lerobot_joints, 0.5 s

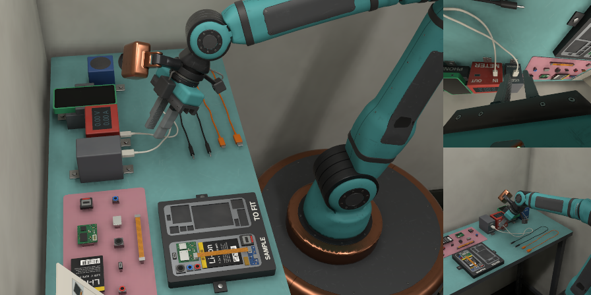R joints 21 -21 126 18 45 -33, 529 -126 920, 54 3 -84, -5 100 0, 25. Camera 940 726 1806, -40 -59 -70, -85 52 5
{"j1.pos": 21.0, "j2.pos": -21.0, "j3.pos": 126.5, "j4.pos": 18.3, "j5.pos": 45.2, "j6.pos": -33.4, "grip.pos": 22}

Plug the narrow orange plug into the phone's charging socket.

{"j1.pos": 31.0, "j2.pos": -23.0, "j3.pos": 127.9, "j4.pos": 32.1, "j5.pos": 60.3, "j6.pos": -70.6, "grip.pos": 22}
